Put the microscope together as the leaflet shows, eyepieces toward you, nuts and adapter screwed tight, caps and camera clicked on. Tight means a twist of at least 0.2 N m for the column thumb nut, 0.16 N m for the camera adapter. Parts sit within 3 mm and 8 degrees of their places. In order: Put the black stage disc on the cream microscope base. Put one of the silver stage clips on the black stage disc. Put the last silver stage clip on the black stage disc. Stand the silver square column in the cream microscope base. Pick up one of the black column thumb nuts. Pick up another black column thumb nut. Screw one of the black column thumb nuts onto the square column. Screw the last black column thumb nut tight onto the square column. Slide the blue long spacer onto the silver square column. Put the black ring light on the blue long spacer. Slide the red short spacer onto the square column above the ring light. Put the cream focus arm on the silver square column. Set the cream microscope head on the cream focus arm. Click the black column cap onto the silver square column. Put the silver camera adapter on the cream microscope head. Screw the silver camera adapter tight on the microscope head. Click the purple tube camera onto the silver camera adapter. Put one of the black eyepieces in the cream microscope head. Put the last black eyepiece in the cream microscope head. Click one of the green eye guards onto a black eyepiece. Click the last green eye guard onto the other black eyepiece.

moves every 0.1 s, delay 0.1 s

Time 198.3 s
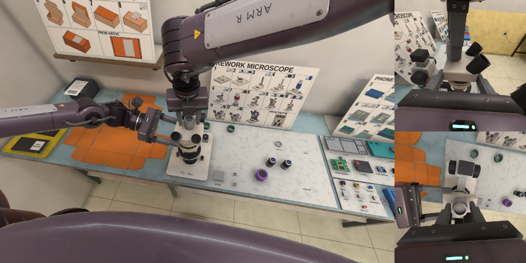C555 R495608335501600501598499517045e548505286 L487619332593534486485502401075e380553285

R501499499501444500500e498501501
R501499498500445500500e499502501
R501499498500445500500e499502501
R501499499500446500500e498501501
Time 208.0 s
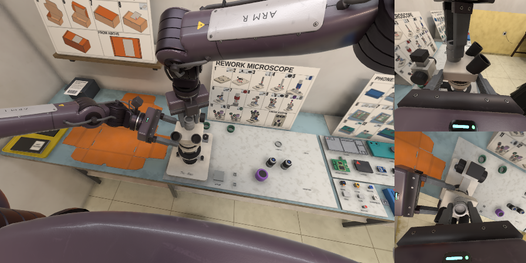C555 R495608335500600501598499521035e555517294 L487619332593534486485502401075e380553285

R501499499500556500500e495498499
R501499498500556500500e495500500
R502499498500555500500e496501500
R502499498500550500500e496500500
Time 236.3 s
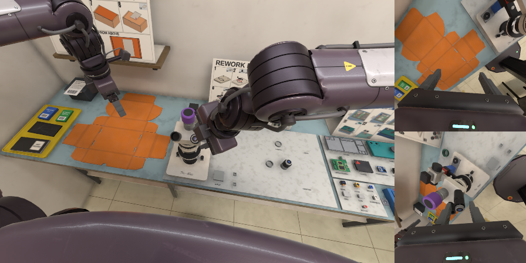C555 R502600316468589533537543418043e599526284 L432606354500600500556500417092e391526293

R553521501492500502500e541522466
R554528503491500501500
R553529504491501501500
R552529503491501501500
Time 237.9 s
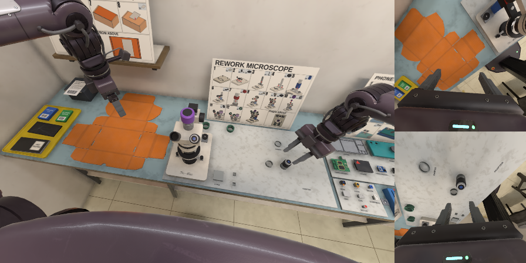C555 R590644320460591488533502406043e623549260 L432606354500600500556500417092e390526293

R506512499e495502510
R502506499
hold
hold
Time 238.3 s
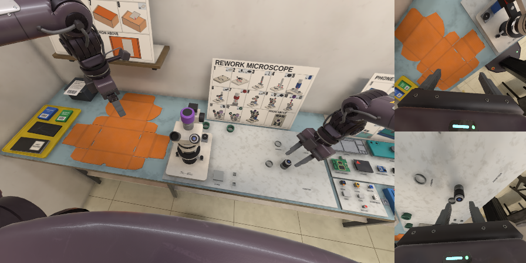C555 R594650320460590486533500406043e622550263 L432606353500600500556500417092e390526293

hold
hold
R499499500
R498499500
hold
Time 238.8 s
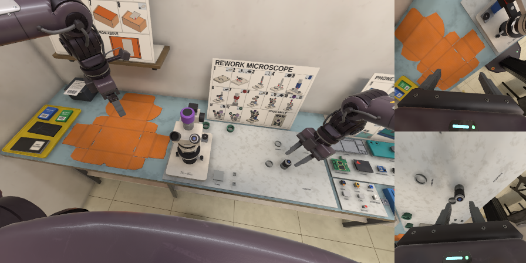C555 R594650320460590486533500406043e622550263 L432606354500600500556500417092e390526293

hold
R500500499
R500504499
R500510499
R500517499
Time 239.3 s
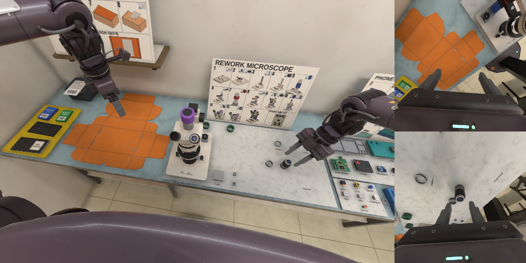C555 R593650320460590486533500406043e622551263 L432606354500600500556500417092e390526293

R499521498
R499517499
R500511499
hold
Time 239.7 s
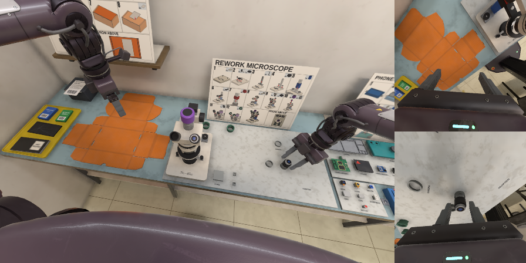C555 R593659320460590486533500406043e620554265 L432606354500600500556500417092e390526293

hold
hold
R500499499500500500475
hold
hold
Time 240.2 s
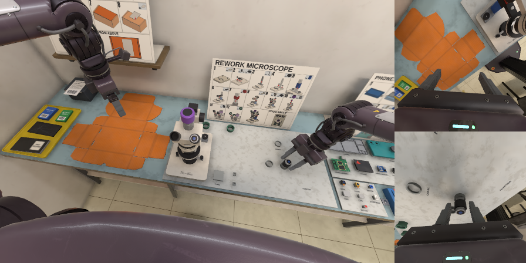C555 R594660320460590486533500406043e620555266 L432606354500600500556500417092e390526293

hold
hold
hold
R499496499
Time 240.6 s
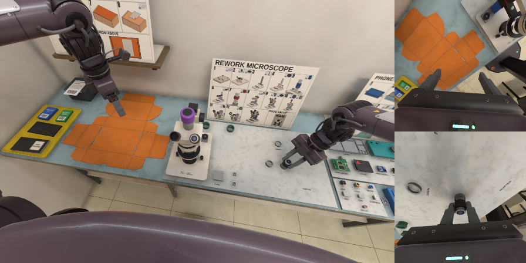C555 R594660320460590486533500406029e620555266 L432606354500600500556500417092e390526293

R499489499
R498481498
R495473497501499499500
R487467494502497499500
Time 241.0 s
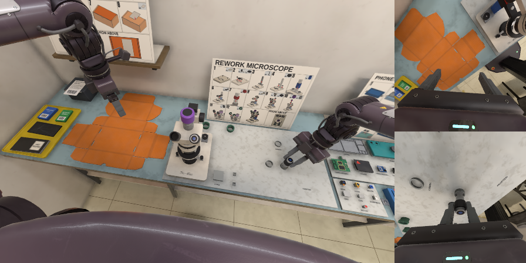C555 R593654320460591486533500406028e621553264 L432606353500600500556500417092e390526293

R476464491504495499500
R466464488505493498500e506486487
R459463485506491498500e503485490
R456462484507490498500
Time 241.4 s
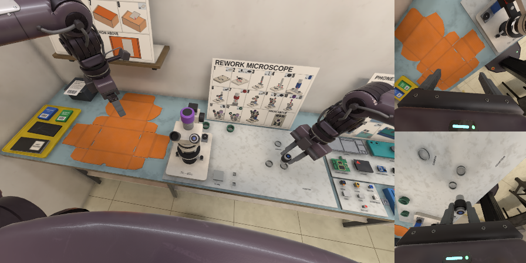C555 R581638316464593489542506409028e624547257 L432606354500600500556500417092e390526293

R455462484507491497500
R455463484506491497500
R455464484506490497500
R455463484506490497500
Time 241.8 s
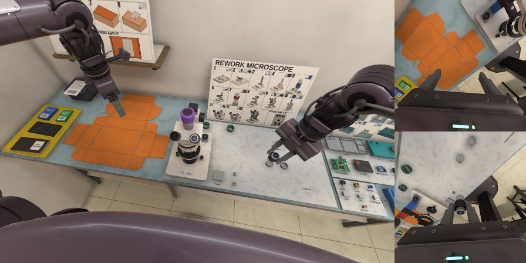C555 R561622310470595494555512417028e625542254 L432606354500600500556500417092e390526293

R455463484506490497500e488479518
R455463484506490497500e483476522
R454463484505490497500e478473525
R452466487505490497500
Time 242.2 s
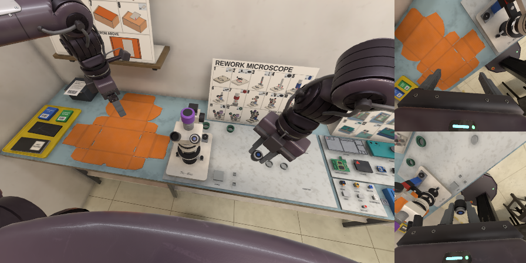C555 R540606303476597500568516428028e620533262 L432606354500600500556500417092e390526293

R450470492506489497500
R447476497506489496500e453462529
R444482503506490496500e443462528
R443488509506490496500e439473528
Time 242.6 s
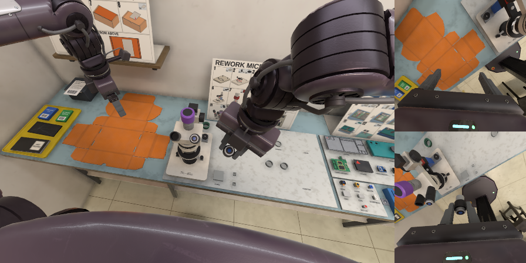C555 R517594302483598505580517442028e604518275 L432606354500600500556500417092e390526293

R444494514505490496500e437483525
R448497516505490496500e439489519
R454499515505491497500e445492512
R463501513504493498500
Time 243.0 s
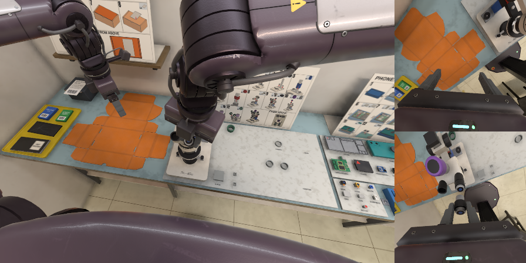C555 R493591308489599509589514456028e576508286 L432606354500600500556500417092e391526293

R473505512503495498500
R485508511502497499500
R496510509
R502509505
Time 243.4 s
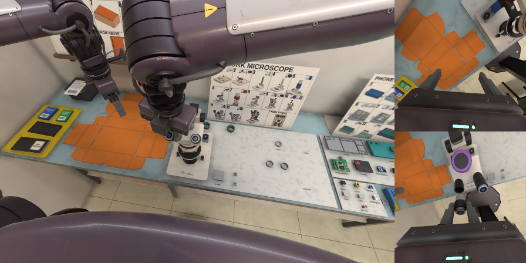C555 R483594314491599512592513462028e561508289 L432606354500600500556500417092e392526293

hold
hold
hold
hold
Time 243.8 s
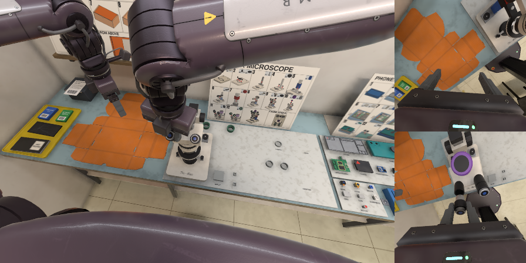C555 R483596315491599512592513462028e560509290 L432606354500600500556500417092e391526293

hold
hold
R503499499
hold
hold
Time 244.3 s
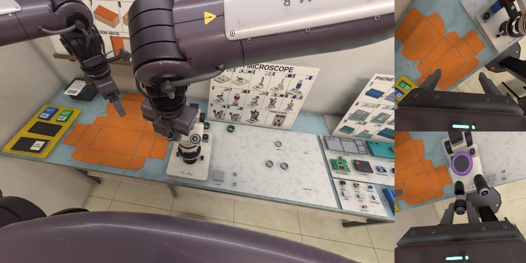C555 R483596315491599512592513462028e561509290 L432606354500600500556500417092e391526293

hold
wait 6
R501501500
R501503501
R501504501
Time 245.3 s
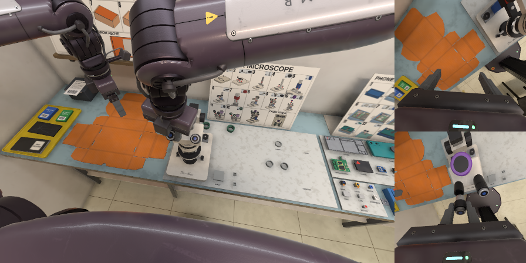C555 R483596315491599512592513462028e561509290 L432606354500600500556500417092e391526293

R501504501
R501504502
R501504502
R501504501
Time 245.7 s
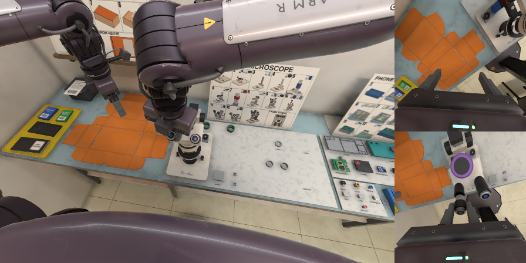C555 R483599316491599512592513462028e560510291 L432606354500600500556500417092e391526293

R501504501501499500500
R501503501
R501504501
R501504502
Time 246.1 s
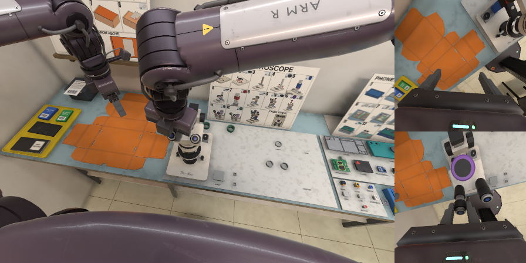C555 R483601317491599513592513463028e560511291 L432606354500600500556500417092e391526293

R502504502
R502504501
R501504501
R501504501
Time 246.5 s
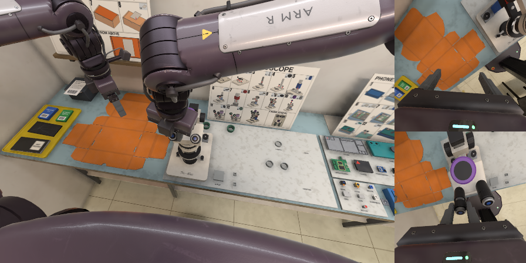C555 R484603319491599513592513463028e560513292 L432606354500600500556500417092e391526293

R501504502
hold
R502501500
hold
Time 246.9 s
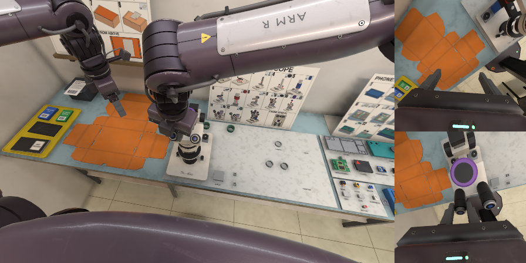C555 R484604320490599512592513463028e560514293 L432606354500600500556500417092e391526293

hold
R501499499500500500500
hold
hold
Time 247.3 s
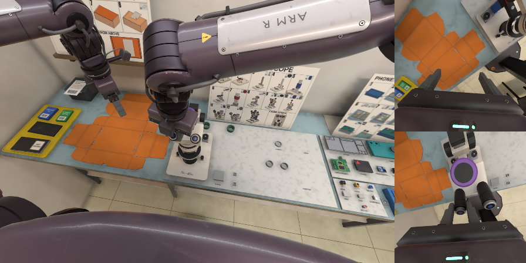C555 R484604320490599512592514463028e560514293 L432606354500600500556500417092e391526293

hold
R501500499500500500523
hold
hold
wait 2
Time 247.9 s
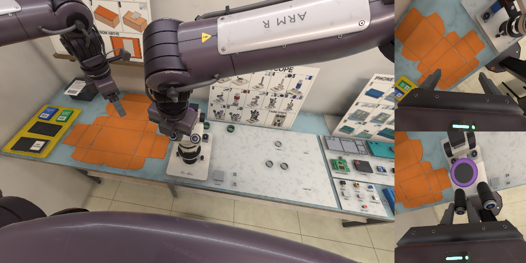C555 R484604320490599512592513463031e560514293 L432606354500600500556500417092e391526293

hold
hold
R502493497
R503485497
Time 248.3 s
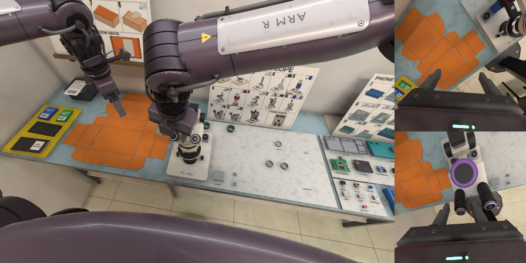C555 R484604320490599512592513463051e560514293 L432606354500600500556500417092e391526293

R507476497500502500500
R513470496500504501500
R530477500499509503500
R548491506497516506500
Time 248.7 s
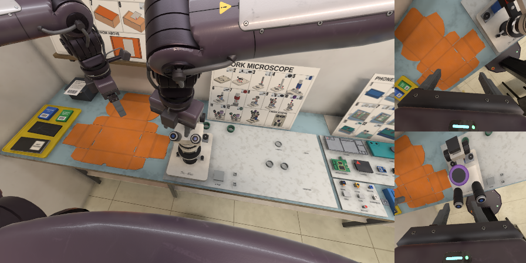C555 R488594319490599513590515459051e564510290 L432606354500600500556500417092e391526293

R556503511496520508500e558513491
R556509514496521508500e553516488
R548517519495522508500
R539527525494522508500
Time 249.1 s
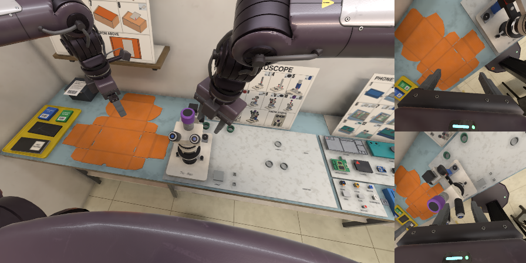C555 R512596325481598511571521433051e588514284 L432606354500600500556500417092e390526293

R530535529494521507500
R525539532494520506500
R521541533494520507500
R520541533495519507500
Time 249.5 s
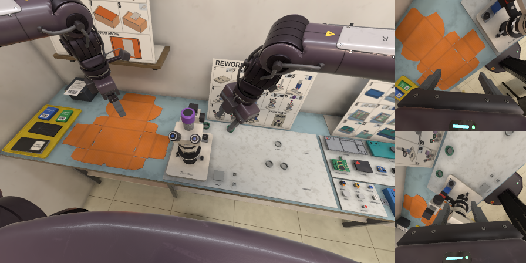C555 R525612338474596509543520412051e599528284 L432606354500600500556500417092e391526293

R520542533494519506500e498526509
R519541533494519507500
R518541533494519507500
R518541532493518506500
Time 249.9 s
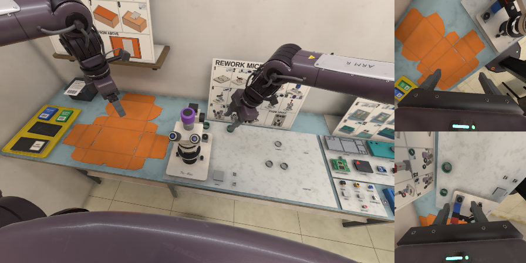C555 R532629351467594508517514403051e599540288 L432606353500600500556500417092e390526293

R516538529493516506500
R513534524494514505500
R510529519496511504500
R508525514497508503500
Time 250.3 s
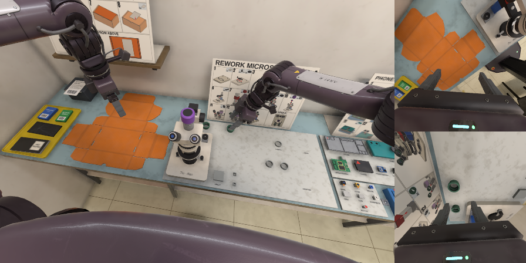C555 R540646364461592507491503400051e593554293 L432606353500600500556500417092e390526293

R505519508499505502500
R502514503500502501500
R501507500500501500500
R501502499
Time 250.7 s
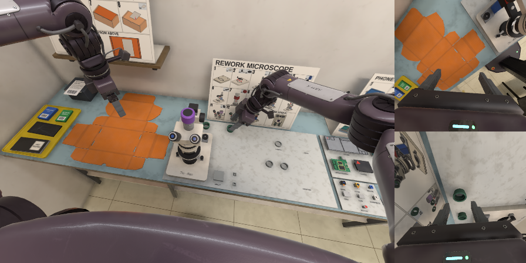C555 R543656369458591507483500401051e587561295 L432606353500600500556500417092e390526293

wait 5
R500499498
hold
hold
R500504498
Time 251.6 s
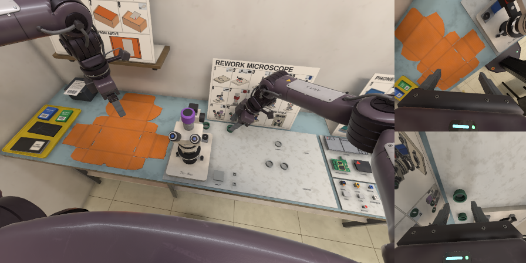C555 R542657369459591507482500402051e587561295 L432606353500600500556500417092e390526293

R500509498
R501514498
R501516499
R501514498
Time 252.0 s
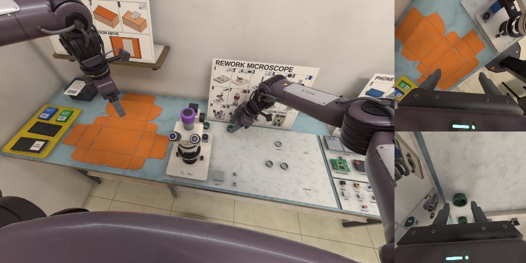C555 R542662369459591507482500402051e585564296 L432606353500600500556500417092e390526293

R501509498
R501504498
hold
hold
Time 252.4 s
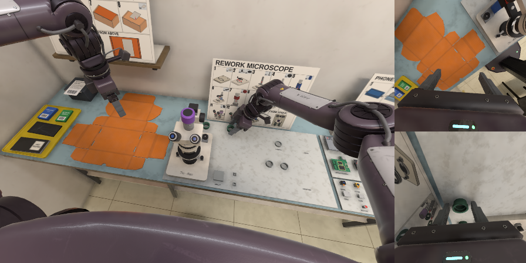C555 R542665369459591507482500402051e583567296 L432606353500600500556500417092e390526293

hold
R501499499500500500475
hold
hold
hold
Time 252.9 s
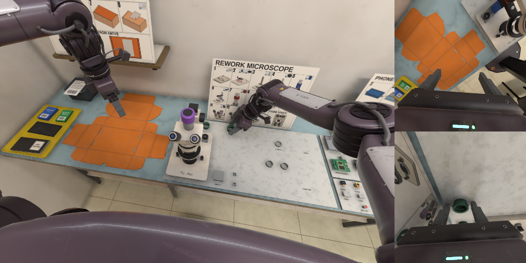C555 R543665369459591507482500402051e583567296 L432606353500600500556500417092e390526293

hold
hold
hold
hold
R500495498
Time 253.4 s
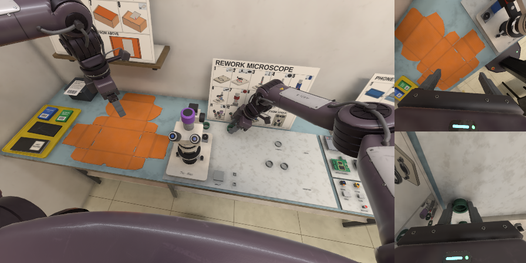C555 R543665369459591507482500402036e583567296 L432606353500600500556500417092e390526293

R500489498
R500481496501499500500
R498474493502497499500
R493467487503495498500e515475498
